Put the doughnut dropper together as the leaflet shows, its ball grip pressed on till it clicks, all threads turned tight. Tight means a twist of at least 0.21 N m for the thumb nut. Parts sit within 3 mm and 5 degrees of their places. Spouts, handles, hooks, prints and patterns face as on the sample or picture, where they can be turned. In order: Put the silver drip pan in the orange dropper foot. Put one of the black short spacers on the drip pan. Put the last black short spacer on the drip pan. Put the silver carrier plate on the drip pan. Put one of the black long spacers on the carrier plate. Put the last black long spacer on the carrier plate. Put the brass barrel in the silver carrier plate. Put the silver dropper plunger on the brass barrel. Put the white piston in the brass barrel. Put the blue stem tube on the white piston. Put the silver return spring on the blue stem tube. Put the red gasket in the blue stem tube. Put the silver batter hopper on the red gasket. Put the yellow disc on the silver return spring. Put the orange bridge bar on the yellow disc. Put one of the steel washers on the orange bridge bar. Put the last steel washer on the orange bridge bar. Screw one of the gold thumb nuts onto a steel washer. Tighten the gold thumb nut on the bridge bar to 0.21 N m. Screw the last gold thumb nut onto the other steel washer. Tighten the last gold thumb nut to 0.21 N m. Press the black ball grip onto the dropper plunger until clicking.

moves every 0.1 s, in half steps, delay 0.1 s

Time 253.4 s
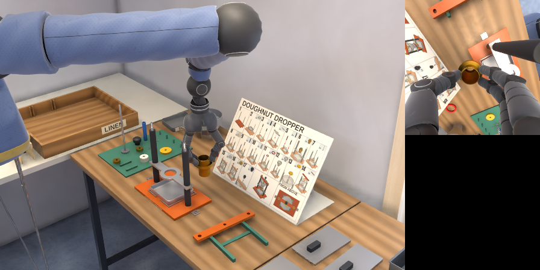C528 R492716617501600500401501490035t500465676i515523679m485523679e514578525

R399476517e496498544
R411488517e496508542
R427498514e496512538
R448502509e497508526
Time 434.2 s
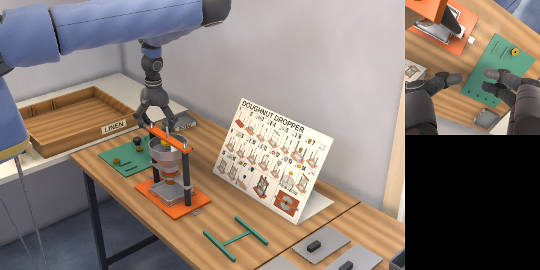C528 R452716665499600501409499542038t500469659i515530661m485529660e500577581

R453556560500462500500
R453556560502462498500
R451556561502462498500e450536573
R453556560502462498500e446534573
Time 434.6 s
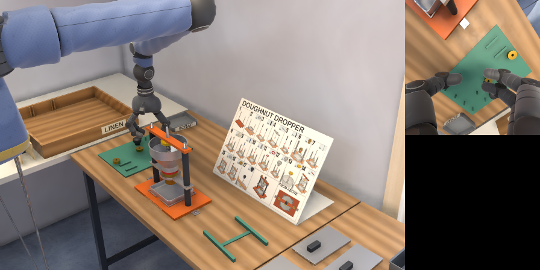C528 R442729678499600500401499514038t500469659i515530661m485529660e491586598

R453554556502462498500e445530567
R459546552502468498500
R466538544502474498500
R475528529502482500500
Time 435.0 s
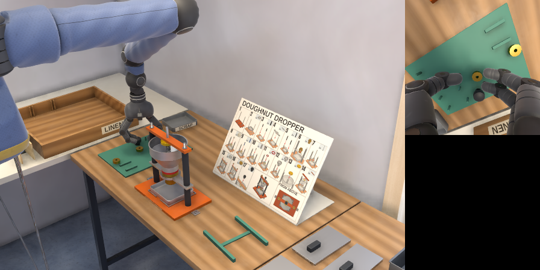C528 R434741690500600499401500489038t500469659i515530661m485529660e479592613

R485516517502488500500
hold
hold
hold
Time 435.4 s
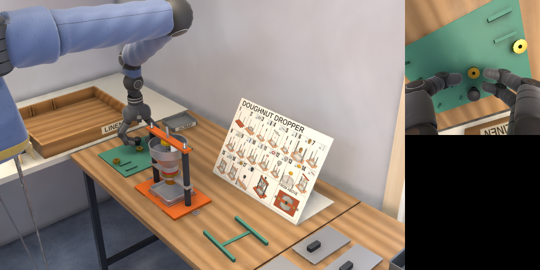C528 R431744693500600500402500481038t500469659i515530661m485529660e475595617

hold
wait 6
R496508502
R496518504
R496532502
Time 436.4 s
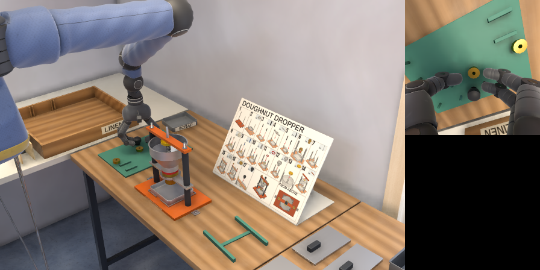C528 R431745694500600500402500481038t500469659i515530661m485529660e475595617

R496540502
R496534500
R496522500
hold
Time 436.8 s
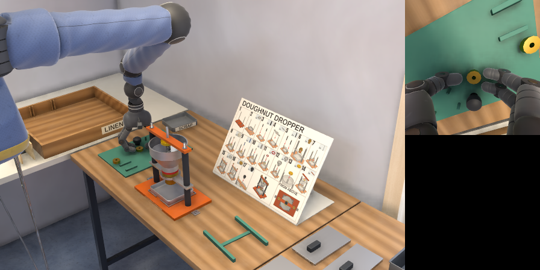C528 R431752694500600500402500481038t500469659i515530661m485529660e473601618

hold
R500498500
hold
hold
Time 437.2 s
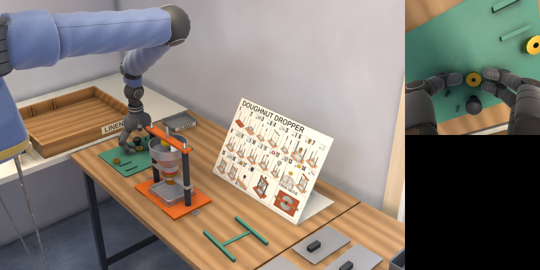C528 R431754694500600500402500481038t500469659i515530660m485529660e473602618

hold
hold
Ri500500499
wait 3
R498498500t500505500i500496501m500496500
Rm500495500
Rt500505500i500495501m500495500
Rt500503500i500495500m500495500
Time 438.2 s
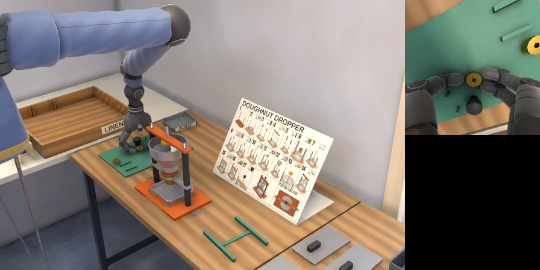C528 R431754694500600500402500481032t500472659i515527660m485527660e473602618

Rt500502500i500495500m500495500
Rt500502500i500495500m500495500
Rt500503500i500495500m500495500
Rt500504500i500495500m500495500
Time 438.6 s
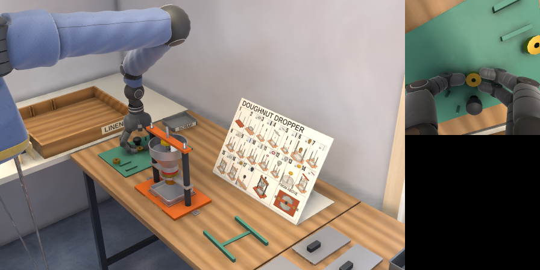C528 R431754694500600500402500481024t500475659i515522660m485521660e473602618

Rt500499500i500499500m500495500
Rt500501499i500498499m500499499
Rt500504497i500496498m500497498
Rt500508496i500494497m500496497
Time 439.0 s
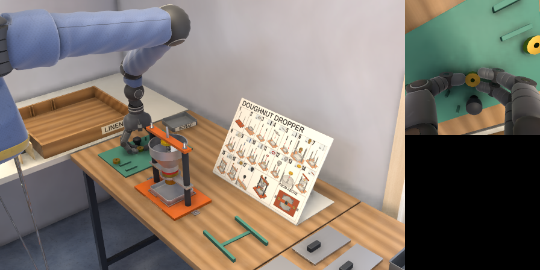C528 R431754694500600500402500481021t500475659i515519661m485517661e473602618

Rt500506497i500496498m500496498
Rt500506498i500495498m500495498
hold
Rt500506498
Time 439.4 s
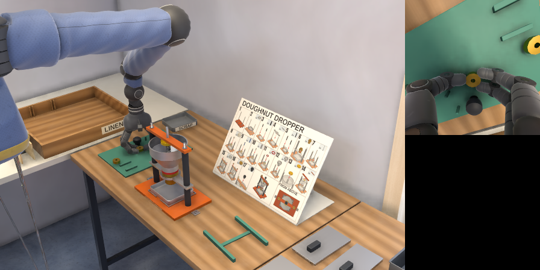C528 R431754694500600500402500481018t500477658i515518660m485517660e473602618

Ri500495498m500494498
hold
R498496500t500506497
R498488500
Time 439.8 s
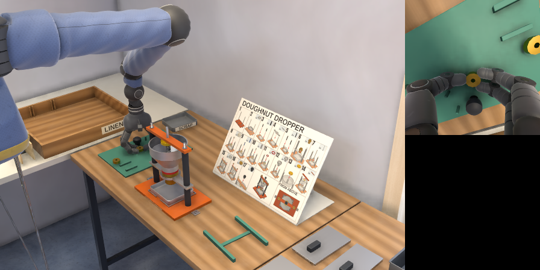C528 R431754694500600500402500481017t500478658i515518660m485517660e473602618

R498476498i500494498e502482502
R500456494500496500500
R499438486500492500500
R506424470498482500500
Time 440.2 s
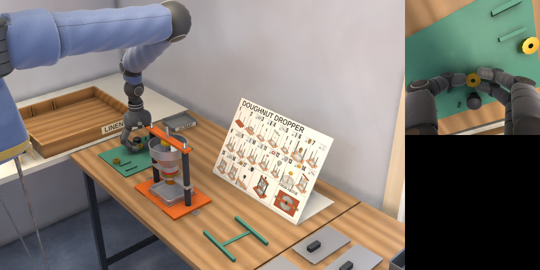C528 R431749694500600500402500480017t500478658i515518660m485517660e474598618

R508420454498470500500t500507497i500494497m500494497
R511422447500466500500t500508497i500493497m500493497
R511430443500464500500m500493496e528424467
R511434443498462500500e522428469
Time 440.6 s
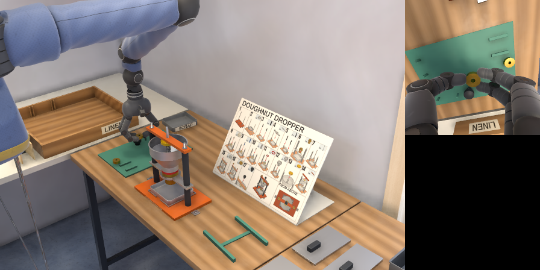C528 R433733685500600501407501463017t500478658i515518660m485517660e481584611

R511436443498462500500e522432465
R511438443498464500500e526440459
R511436443498464500500e524442459
R511438441498464500500e522442457
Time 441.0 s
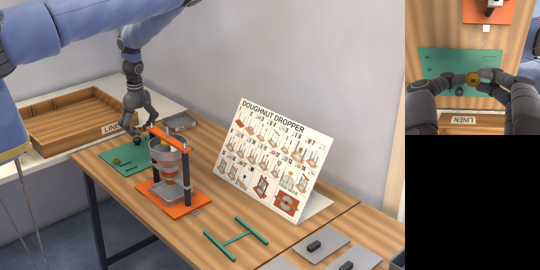C528 R436720673500600501421501439017t500478659i515517660m485517660e486568603

R513440441498464500500e520438453
R513440443498464500500
R513436443498464500500
R511438443498464500500
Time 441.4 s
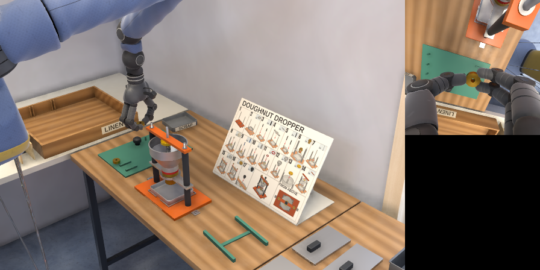C528 R439707660500600501440501420017t500478659i515517660m485517660e491554593

R513442443498464500500
R517450443498464500500
R519456443498464500500e523474437
R519468449498470500500e531500434
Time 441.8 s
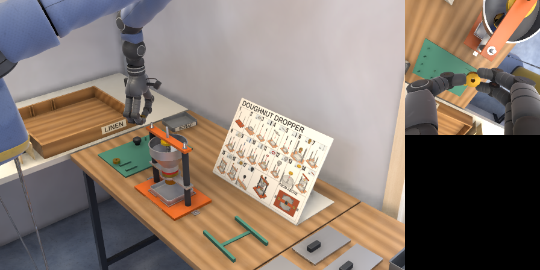C528 R442695648500600501464501407017t500478659i515517660m485517660e494543580

R520478457498476500500e527508443
R515488471498482500500
R507492484498490500500
R500494494498496500500
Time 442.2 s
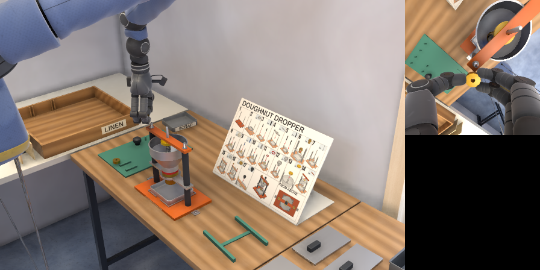C528 R447690639500600501482501402017t500478659i515517660m485517660e499542569

hold
hold
hold
hold
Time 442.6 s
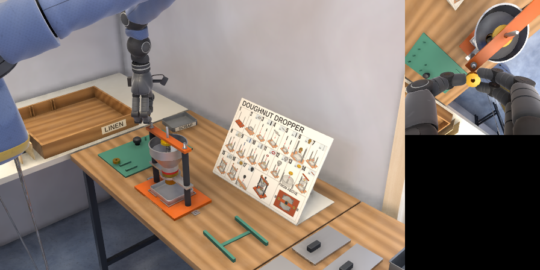C528 R447690638500600500484500401017t500478659i515517660m485517660e499541568

hold
R498498500
hold
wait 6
R506498498500500498500
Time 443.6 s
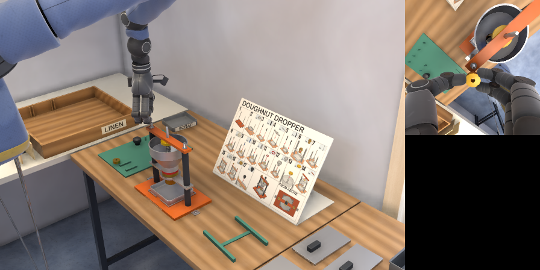C528 R447690638500600500484500401017t500478659i515517660m485517660e499541568

R514500495
R516504495498500498500
R514508497498500498500
R508510500
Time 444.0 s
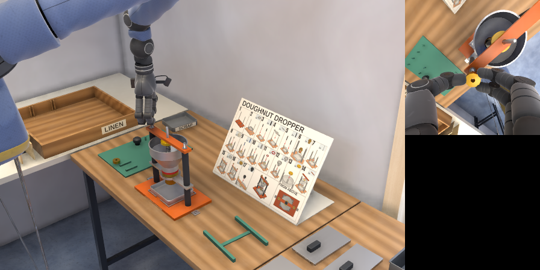C528 R451691637501600499484499401017t500478659i515517660m485517660e500542567

R500510500
R496510500
R496510500
R496510500
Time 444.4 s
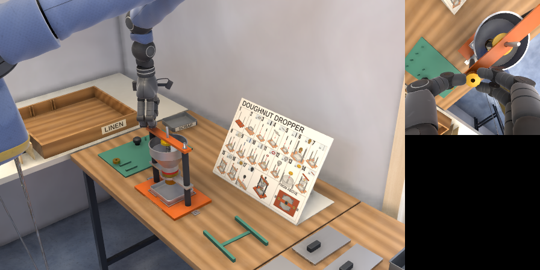C528 R452694637501600499484499401017t500478659i515517660m485517660e500543567

R496508500
R498504500
hold
R496498500
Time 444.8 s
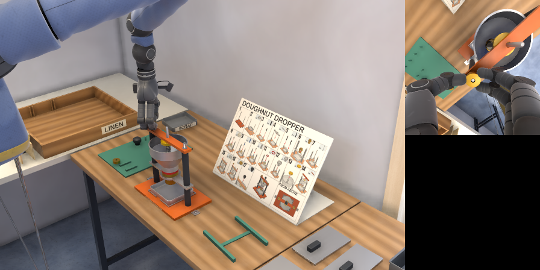C528 R452695637501600499484499401017t500478659i515517660m485517660e501545568

hold
R496498500500504500500
R496498500500524498500e502506500
R496498500502548498500
R496498500502572498500e509518490
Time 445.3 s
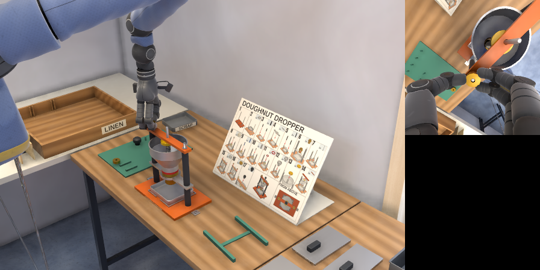C528 R452695637502600499473499404017t500478659i515517660m485517660e501545568

R496498500502588500500
R496498500502594500500e511522485
R496498500500596498500
R496498500500598498500
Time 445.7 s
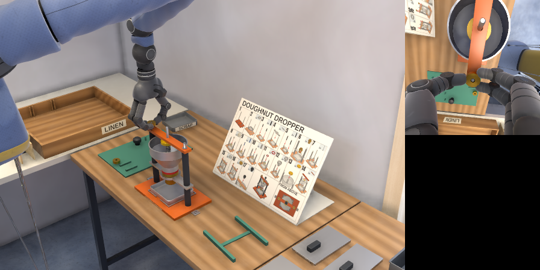C528 R452695637501600499420501440017t500478659i515517660m485517659e503549565

R496498500502598498500e513526483
R496498498502596498500
R496498498502596498500e509522488
R496500500502596498500
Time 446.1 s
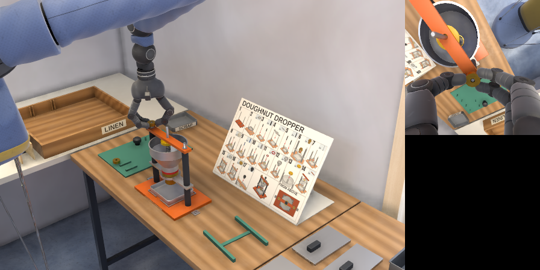C528 R452696637501600499400502507017t500478659i515517660m485517659e504554564

R494498500502596498500e508526492
R494498498502596500500
R494498500502596500500e506522492
R494498500500596498500
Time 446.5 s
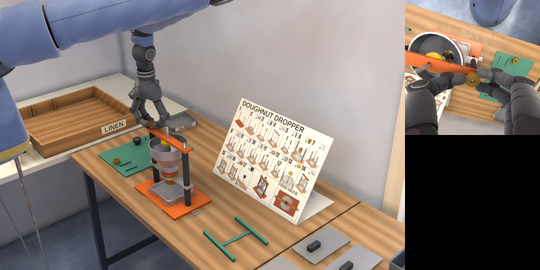C528 R452696636501600499429501570017t500477659i515517660m485516659e506559561

R494498500500596498500e506522494
R494498500502598498500
R494498500502598498500e506522492
R494498500502596498500
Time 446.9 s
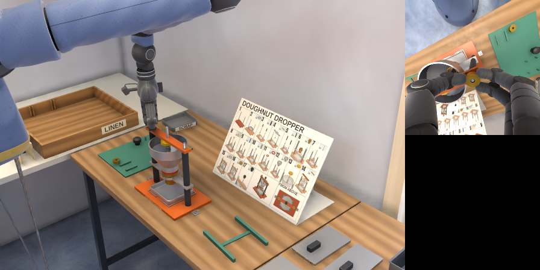C528 R452696636502600499493501600017t500477659i515517660m485517659e507563560

R494498500502588498500e504518494
R494498500502574498500
R494498500500552500500
R494498500500526500500
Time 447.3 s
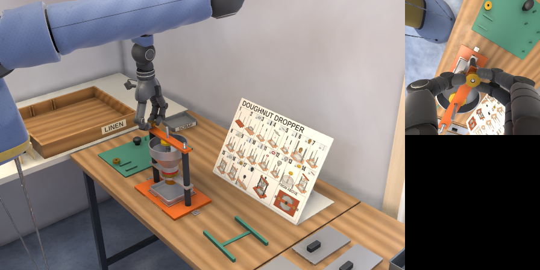C528 R452696636502600499551500586017t500478659i515517660m485517660e508566559

hold
hold
Rt500507497i500495497m500495498
R494498500500494500500t500502499i500498499m500498499
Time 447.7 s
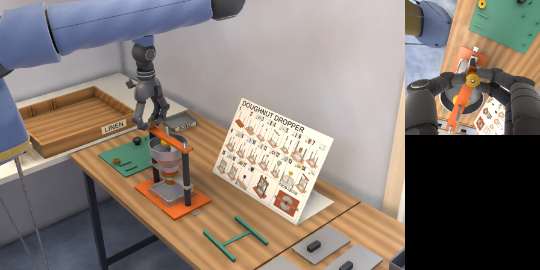C528 R452696636501600499557500582017t500478659i515517660m485517660e508567559

R494498500500472500500t500499500i500501500m500501500e500494498
R496498500500446500500t500498500i500502500m500502500
R496498500498424500500t500497500i500503500m500503500e496486506
R496498500498408500500t500496500i500504500m500504500
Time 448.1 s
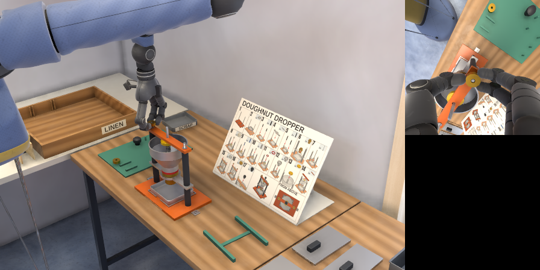C528 R451696636501600499533501594021t500476659i515519660m485519660e508566559

R496498502498402500500t500496500i500505500m500505500e496486506
R498498500498402500500t500498500m500505500e496484504
R500496500500404502500t500501500m500503500
R500498498498404502500m500501500e498480498
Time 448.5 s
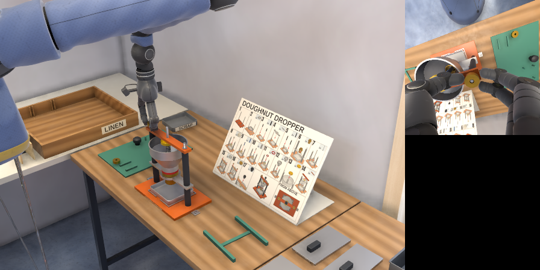C528 R451696637502600499463502593029t500472659i515524660m485525660e507562561

R498498500498402500500
R496496502498402500500e494482508
R496498500498404502500
R498496502498404502500e494478504
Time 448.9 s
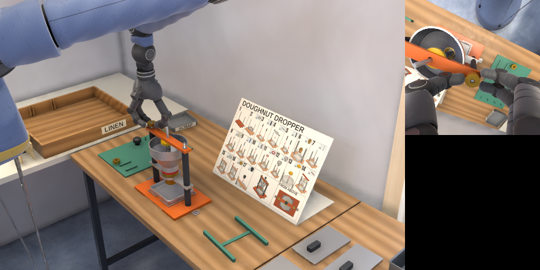C528 R452696636502600499411502546028t500474659i515524660m485525660e505558563

R498498502500404500500
R496496502500402500500
R496498500498402502500e492482508
R498496500498402502500
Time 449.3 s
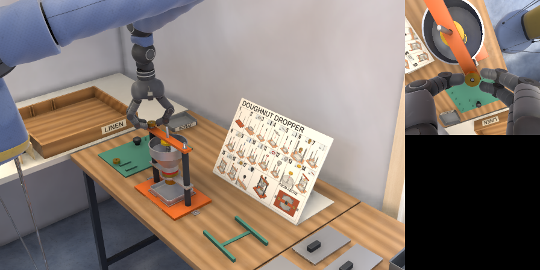C528 R452696637501600499403501475028t500474659i515524660m485525660e504554564

R496496502498404500500
R496498498498404500500e492482508
R496498500498404502500
R496496500500404502500e490482507
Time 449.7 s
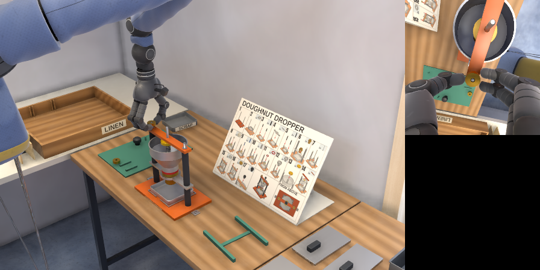C528 R452696637501600499443500418028t500474659i515524660m485525660e502549567

R496498500500402500500
R496496500498402500500e491482510
R496496498498404502500e489480511
R496498500498404502500
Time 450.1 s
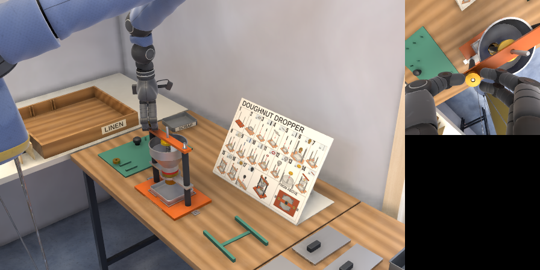C528 R451696637502600499512498401028t500474659i515524660m485525660e500544569

R496498500498402502500
R496496500500402502500e488478507
R498496498500404502500
R496498498498404500500
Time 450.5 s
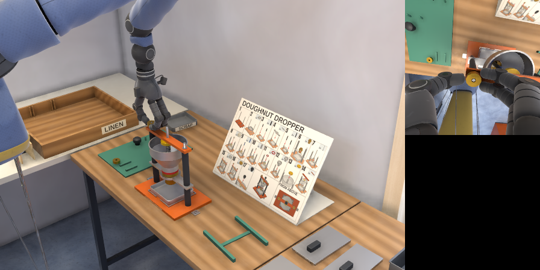C528 R451696637501600499574498433028t500474659i515524660m485525660e497539571

R498498498498402500500e487480513
R496498500498402502500
R496496500498404502500
R498496500498408502500
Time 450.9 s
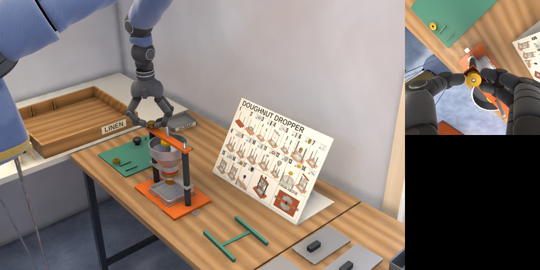C528 R451696637501600499600499499028t500474659i515524660m485525660e494534574

R498496500500420500500e515520485
R498498498500438500500e536552466
R498500498500466500500
R498498500500488500500e511518489
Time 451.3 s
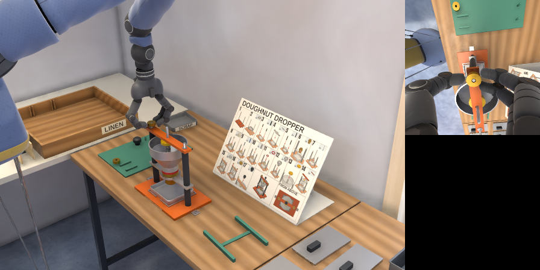C528 R451695636501600499587499550028t500474659i515524660m485525660e496536572

hold
hold
hold
Rt500501500i500499500m500499500
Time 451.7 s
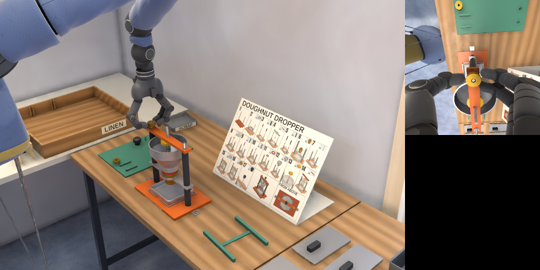C528 R451695637502600499586499552028t500474659i515524660m485525660e497538571

Rt500505500i500495500m500495500
R498498500500502500500
Rt500504500i500495500m500495500
R496498500500506500500t500498500i500495500m500495500
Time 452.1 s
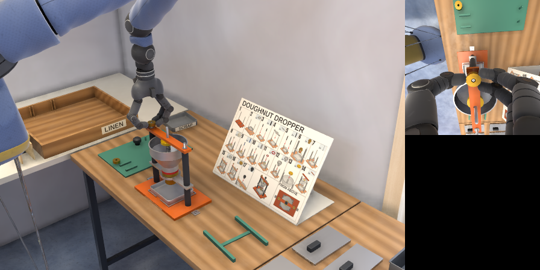C528 R451695636501600499586499551021t500477659i515520660m485521660e497538571

R496498500500526500500i500499500m500495500
R496498500500550500500t500502498i500498499m500498499
R496498500500574498500t500506496i500496497m500496497e529556474
R496498498500590498500t500509496i500494497m500494496
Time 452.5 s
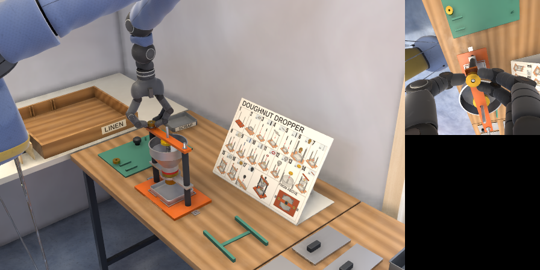C528 R451695637501600499596499528020t500477659i515518660m485519661e498540570

R496498500502596498500i500494497m500493496
R496498500502598498500t500508497i500493497m500493497
R496498500502598498500
R496496500502598498500m500493497e509520488
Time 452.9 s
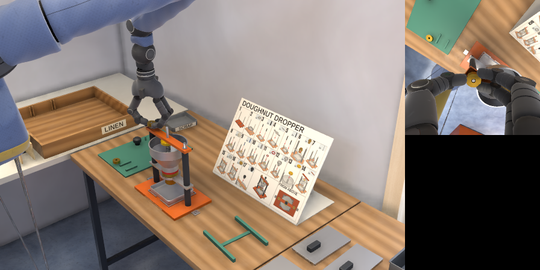C528 R451696637501600499591499458017t500479658i515518659m485519660e503550566

R496498500502596498500
R496498500502596498500
R496496498500598498500
R496498498500598498500e509522490
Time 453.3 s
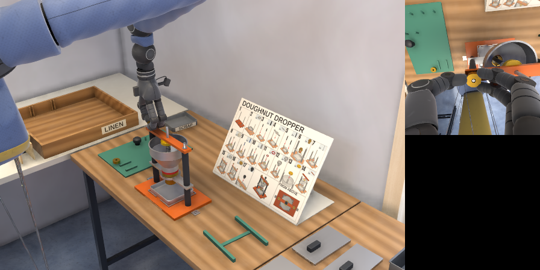C528 R452696637501600499541499409017t500479658i515518660m485519660e504554564

R494498500502596498500
R494496500502596498500e507520490
R494498500502598498500
R494498500502598498500e507520490
